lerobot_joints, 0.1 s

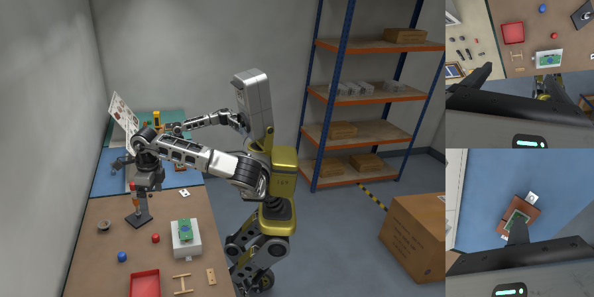R joints 88 54 -102 73 93 -77 43, 514 -383 46, 0 0 -100, -42 -91 0, 0. L joints -4 135 14 84 134 -100 6, 364 415 397, 0 0 -100, 0 -100 0, 110. Torso joints 374. Base. Camera 56 1101 991, 11 -86 -49, -99 -14 2
{"right_j1.pos": 88.5, "right_j2.pos": 54.0, "right_j3.pos": -102.2, "right_j4.pos": 72.5, "right_j5.pos": 93.1, "right_j6.pos": -76.7, "right_j7.pos": 43.0, "right_grip.pos": 0, "left_j1.pos": -3.6, "left_j2.pos": 134.8, "left_j3.pos": 14.1, "left_j4.pos": 84.3, "left_j5.pos": 134.4, "left_j6.pos": -100.4, "left_j7.pos": 5.9, "left_grip.pos": 100, "t1.pos": 374.4, "forward.pos": 0.0, "left.pos": 0.0, "turn_left.pos": 0.0}

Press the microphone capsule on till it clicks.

{"right_j1.pos": 88.2, "right_j2.pos": 54.0, "right_j3.pos": -102.2, "right_j4.pos": 72.4, "right_j5.pos": 93.0, "right_j6.pos": -76.5, "right_j7.pos": 43.0, "right_grip.pos": 0, "left_j1.pos": -3.6, "left_j2.pos": 134.8, "left_j3.pos": 14.1, "left_j4.pos": 84.3, "left_j5.pos": 134.4, "left_j6.pos": -100.4, "left_j7.pos": 5.9, "left_grip.pos": 100, "t1.pos": 374.4, "forward.pos": 0.0, "left.pos": 0.0, "turn_left.pos": 0.0}
